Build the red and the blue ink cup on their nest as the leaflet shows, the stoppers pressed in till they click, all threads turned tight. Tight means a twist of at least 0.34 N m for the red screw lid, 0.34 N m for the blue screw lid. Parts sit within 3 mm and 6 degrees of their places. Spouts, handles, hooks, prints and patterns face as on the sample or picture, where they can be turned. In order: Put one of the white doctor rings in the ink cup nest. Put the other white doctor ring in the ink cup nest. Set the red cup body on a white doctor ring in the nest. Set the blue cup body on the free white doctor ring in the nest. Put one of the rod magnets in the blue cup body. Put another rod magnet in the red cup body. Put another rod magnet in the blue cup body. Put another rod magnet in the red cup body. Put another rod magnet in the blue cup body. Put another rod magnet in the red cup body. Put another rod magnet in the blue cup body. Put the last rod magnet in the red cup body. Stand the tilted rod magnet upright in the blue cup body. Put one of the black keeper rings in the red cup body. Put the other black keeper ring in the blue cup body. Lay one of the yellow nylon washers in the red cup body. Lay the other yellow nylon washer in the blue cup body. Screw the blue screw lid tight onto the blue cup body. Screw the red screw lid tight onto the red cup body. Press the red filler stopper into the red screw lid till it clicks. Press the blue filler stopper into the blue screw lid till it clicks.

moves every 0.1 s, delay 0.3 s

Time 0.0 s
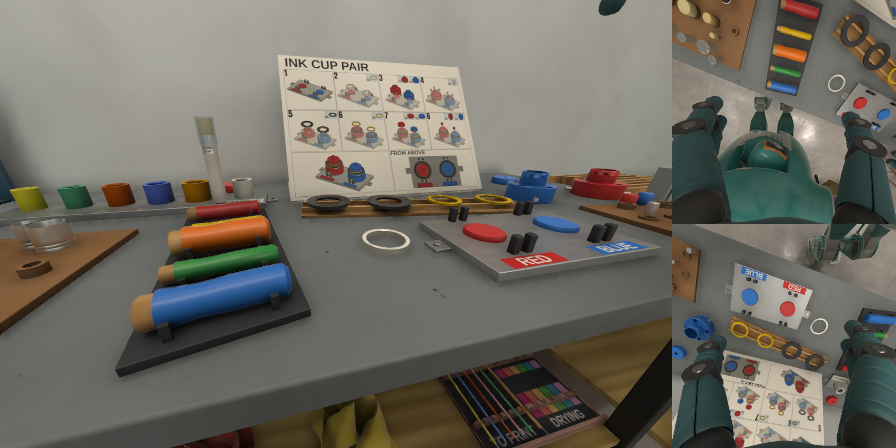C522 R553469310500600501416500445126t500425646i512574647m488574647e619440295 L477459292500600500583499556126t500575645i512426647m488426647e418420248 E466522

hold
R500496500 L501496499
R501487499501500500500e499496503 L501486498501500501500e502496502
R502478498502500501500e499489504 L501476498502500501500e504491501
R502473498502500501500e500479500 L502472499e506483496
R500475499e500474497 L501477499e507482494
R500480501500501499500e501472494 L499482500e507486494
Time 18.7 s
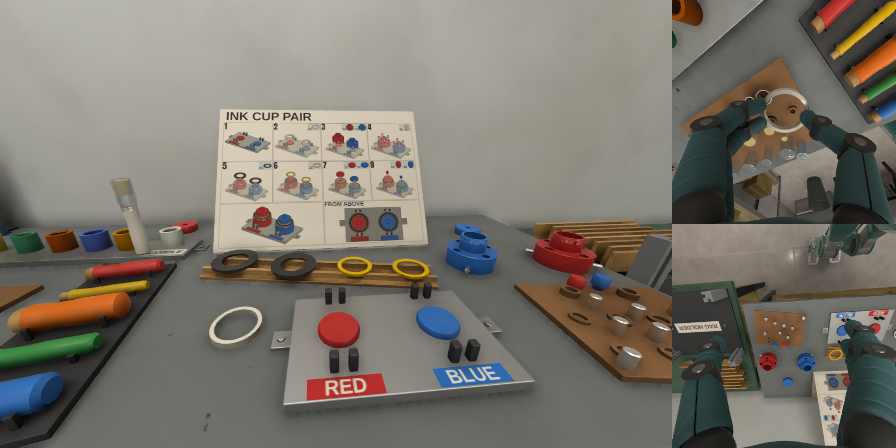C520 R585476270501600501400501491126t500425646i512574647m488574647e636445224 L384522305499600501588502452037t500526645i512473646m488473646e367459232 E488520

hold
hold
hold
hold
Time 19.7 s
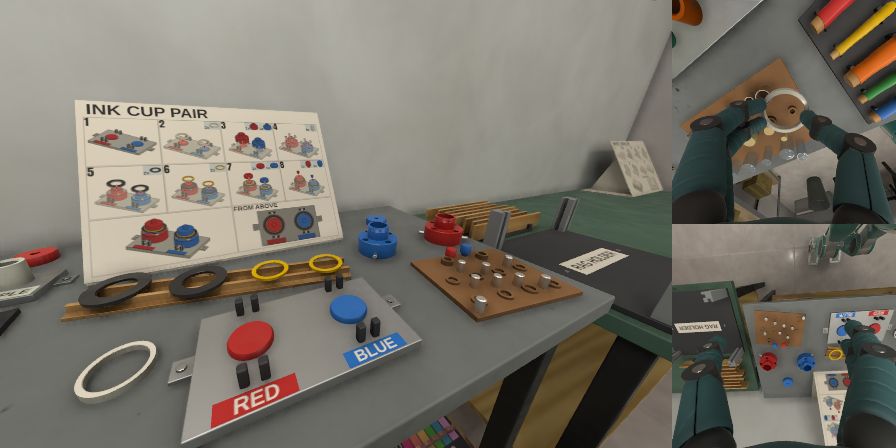C520 R568476297500600501409501460126t500425646i512574647m488574647e630445270 L367522266498600500599502483037t500526645i512473646m488473646e374459191 E477520

L548502512
L551502513
L552502513
L553502514e506504530
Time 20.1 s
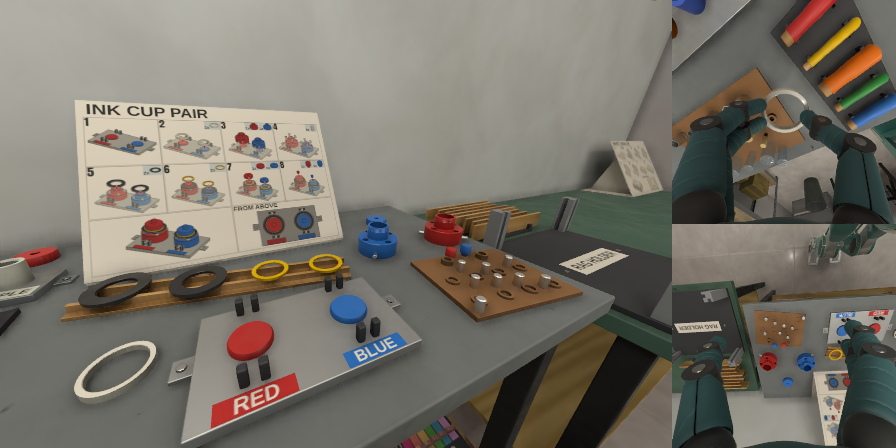C520 R568476297500600501409501460126t500425646i512574647m488574647e630445270 L383523270498600501599502483037t500526645i512473646m488473646e374460197 E477520

L553502514e508503533
L552502513
L552503513
L552502514500500500500
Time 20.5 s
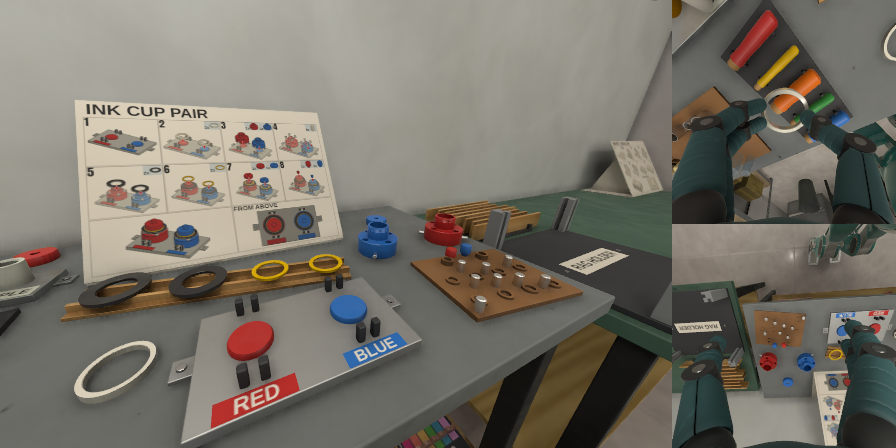C520 R568476297500600501409501460126t500425646i512574647m488574647e630445270 L406524276498600501599502483036t500526645i512473646m488473646e376462210 E477520

L552502514
L552502513
L552502513
L553503513
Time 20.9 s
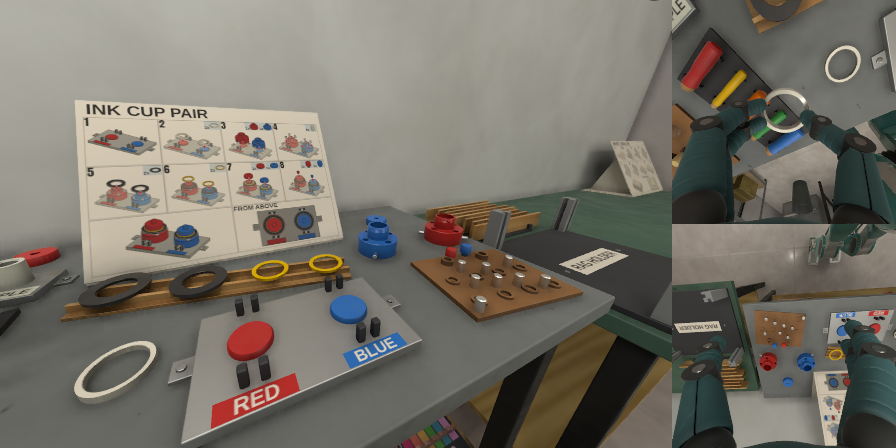C520 R568476297500600501409501460126t500425646i512574647m488574647e630445270 L429525282498600500599502483036t500526645i512473646m488473646e383466227 E477520

L552503514e533501538
L551503514
L550504513
L542509511
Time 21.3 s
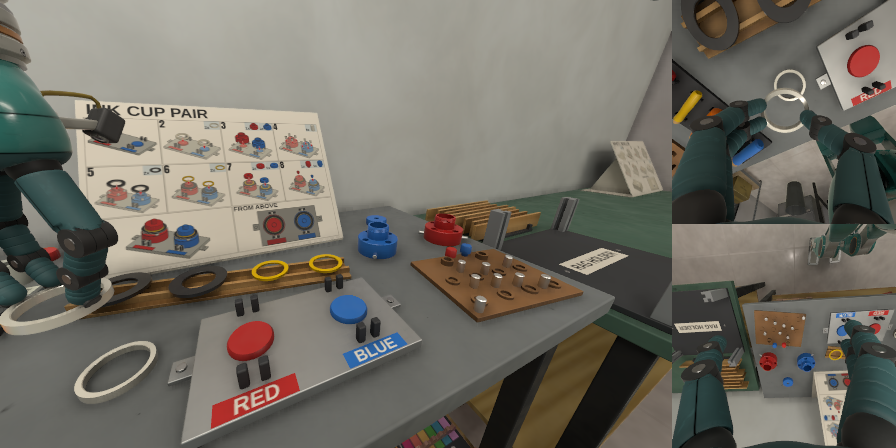C520 R568476297500600501409501460126t500425646i512574647m488574647e630445270 L453526288498600500599502483036t500526645i512473646m488473646e396468244 E477520

L533514508
L522517505
L513518504
L505516502
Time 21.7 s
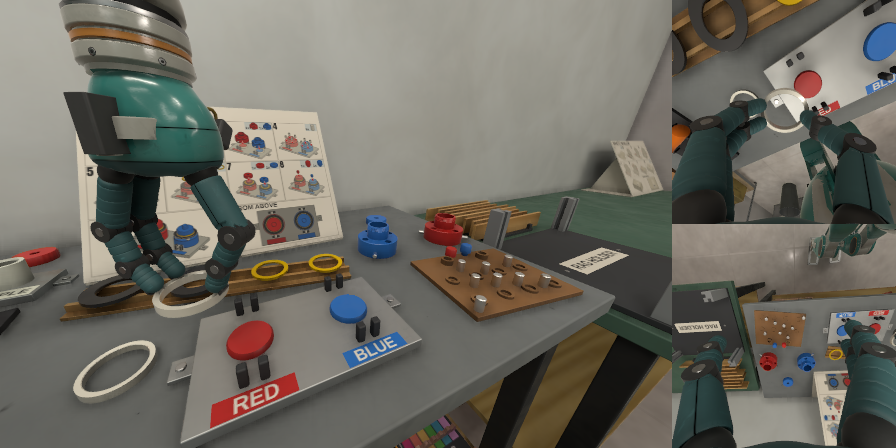C520 R568476297500600501409501460126t500425646i512574647m488574647e630445270 L473529293498600500599502483036t500526645i512473646m488473646e410470256 E477520

L501511500
L500506499
hold
hold
